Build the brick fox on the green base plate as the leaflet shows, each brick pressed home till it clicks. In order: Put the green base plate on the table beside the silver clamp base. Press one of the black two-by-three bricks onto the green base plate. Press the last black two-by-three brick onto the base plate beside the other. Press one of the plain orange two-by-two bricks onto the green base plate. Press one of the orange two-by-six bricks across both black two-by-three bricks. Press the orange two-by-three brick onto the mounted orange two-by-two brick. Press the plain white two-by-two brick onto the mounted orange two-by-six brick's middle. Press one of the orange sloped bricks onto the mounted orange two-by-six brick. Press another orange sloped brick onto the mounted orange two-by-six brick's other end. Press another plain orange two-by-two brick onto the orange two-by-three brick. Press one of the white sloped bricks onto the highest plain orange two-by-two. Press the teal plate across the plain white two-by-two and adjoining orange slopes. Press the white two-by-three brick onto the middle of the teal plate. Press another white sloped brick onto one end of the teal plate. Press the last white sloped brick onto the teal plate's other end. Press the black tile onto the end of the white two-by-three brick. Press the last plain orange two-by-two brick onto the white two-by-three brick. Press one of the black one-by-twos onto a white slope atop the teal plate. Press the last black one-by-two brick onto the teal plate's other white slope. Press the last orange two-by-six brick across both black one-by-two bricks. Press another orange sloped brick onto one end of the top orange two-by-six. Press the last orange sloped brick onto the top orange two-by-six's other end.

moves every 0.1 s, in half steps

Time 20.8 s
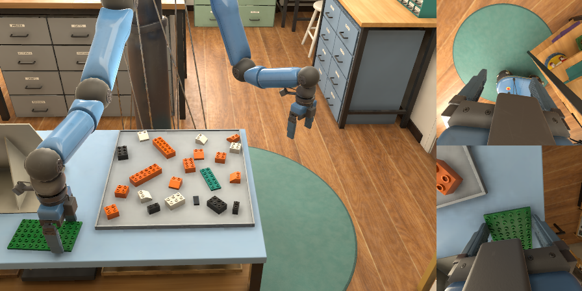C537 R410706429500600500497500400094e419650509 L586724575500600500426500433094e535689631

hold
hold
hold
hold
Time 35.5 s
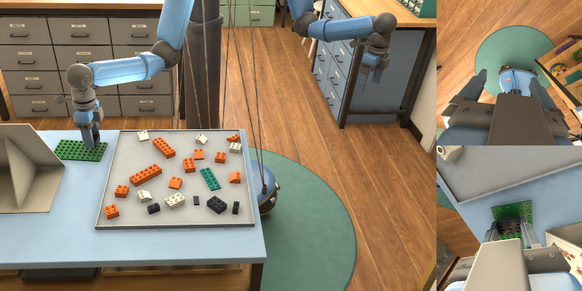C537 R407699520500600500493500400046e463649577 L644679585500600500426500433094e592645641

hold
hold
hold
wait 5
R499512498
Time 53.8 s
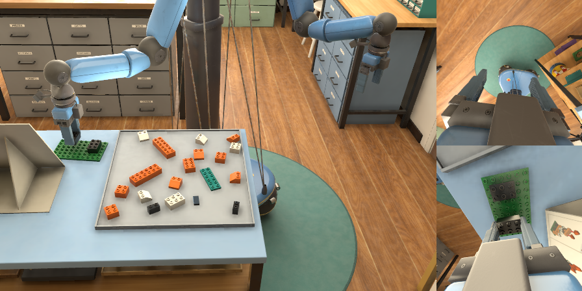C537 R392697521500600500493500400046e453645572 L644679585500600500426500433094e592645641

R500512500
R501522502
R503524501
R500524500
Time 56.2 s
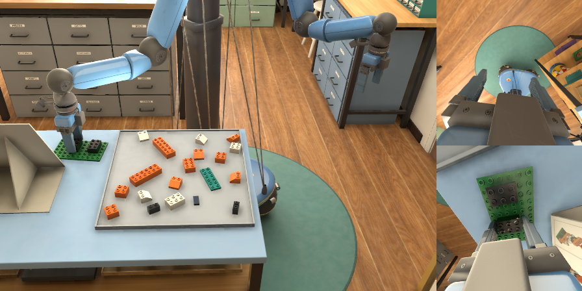C537 R392702521500600500493500400055e453645573 L644679585500600500426500433094e592645641

R513454484
R531454464
R551464443502502499500
R565478426
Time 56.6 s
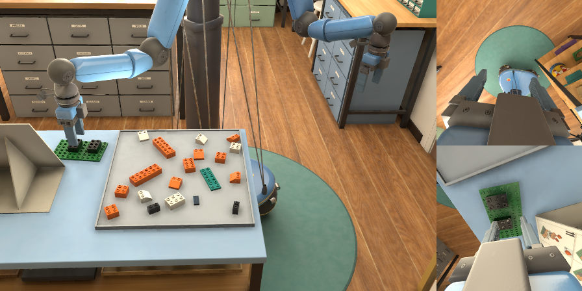C537 R399692514500600500492500400047e455644569 L644679585500600500426500433094e592645641

R572490418500504500500
R574494417
R574494417499504498500
R572494418499504498500
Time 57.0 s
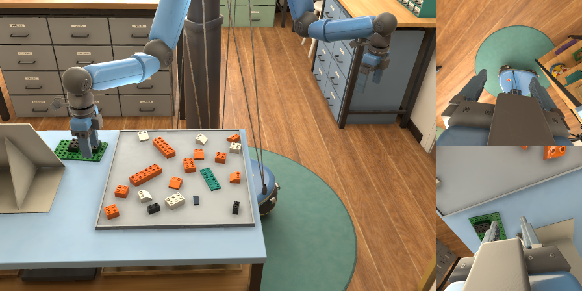C537 R415690495500600500489500401047e459642561 L644679585500600500426500433094e592645641

R571494417500504500500
R572496418500504500500
R572500418
R569506421499502498500
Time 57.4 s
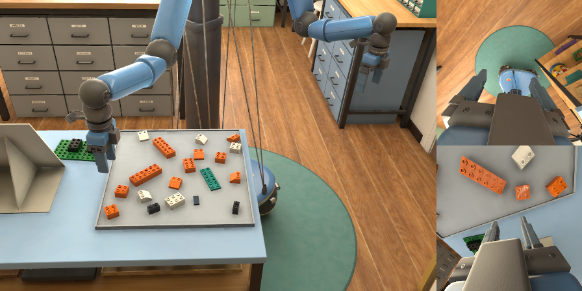C537 R431689477500600501487501401047e463637550 L644679585500600500426500433094e592645641

R555520435
R536532458497502499500
R518528480
R504518495
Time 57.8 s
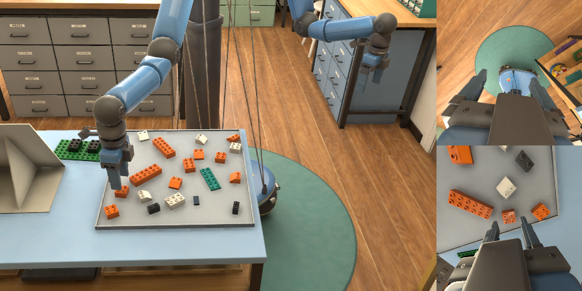C537 R440694467500600500485500401047e466632543 L644679585500600500426500433094e592645641

R498512501
R498508501500500500500
hold
hold
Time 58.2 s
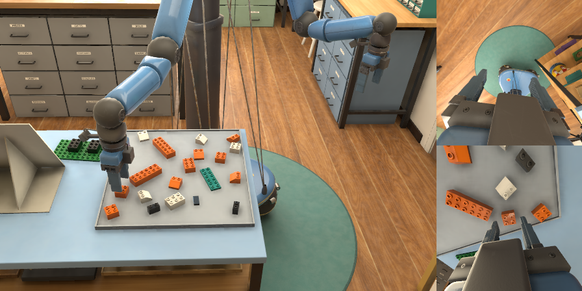C537 R440695467500600500485500401047e466632543 L644679585500600500426500433094e592645641

hold
hold
R498510501
R498518501
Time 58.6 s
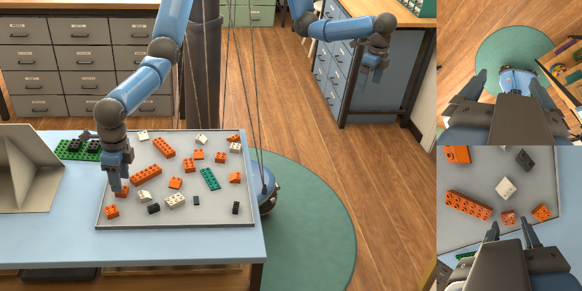C537 R440696467500600500485500401047e466632543 L644679585500600500426500433094e592645641

R500522500
R500526500
R500528500
R500526500500500500474
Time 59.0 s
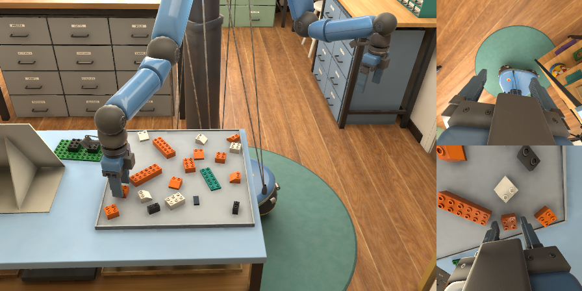C537 R440701467500600500485500401047e466632542 L644679585500600500426500433094e592645641

R500520500
R500512500
hold
hold
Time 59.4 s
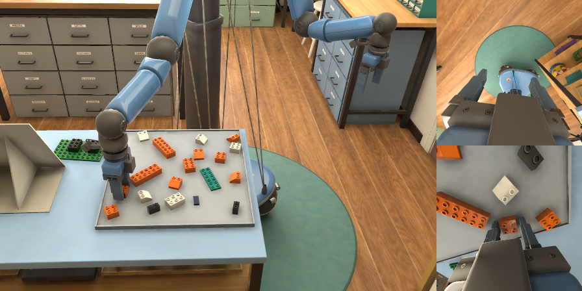C537 R440703467500600500485500401036e465631542 L644679585500600500426500433094e592645641

R500502500500500500464
hold
hold
hold
R500484500
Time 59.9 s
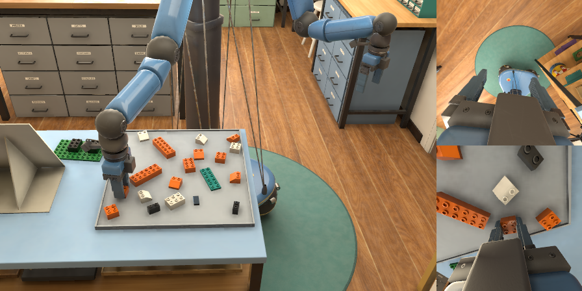C537 R440703467500600500485500401031e465631542 L644679585500600500426500433094e592645641

R497462502
R488452511
R473452524500498500500
R449464542
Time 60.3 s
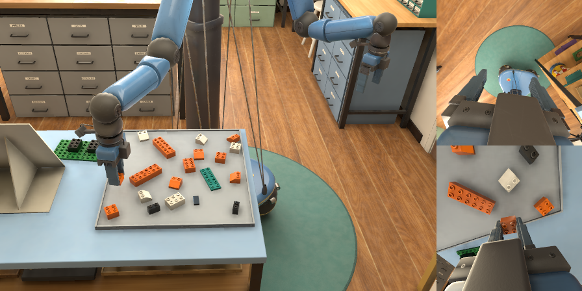C537 R436692471500600499486499401031e465634545 L644679585500600500426500433094e592645641

R430478560502498499500
R421490569502498499500
R418498571500498500500
R418502571501496502500
